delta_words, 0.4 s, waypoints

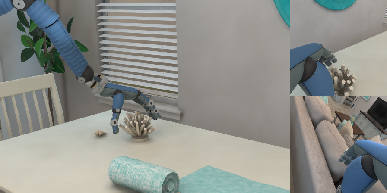R -1088 385 1394, 0 100 0, 0 0 -100, 154, tips 26 -17 196, 37 167 199, 7 168 200, -22 168 194. L -62 595 1974, 30 92 -26, -85 13 -52, 154, tips 26 30 189, 37 -179 191, 7 -179 193, -22 -180 187. Camera 678, -1 23 97, 100 4 0

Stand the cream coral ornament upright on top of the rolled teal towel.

R right 0 tipaway 0 L down 5 tipaway 0t500492502i500504501m500503501r500500500
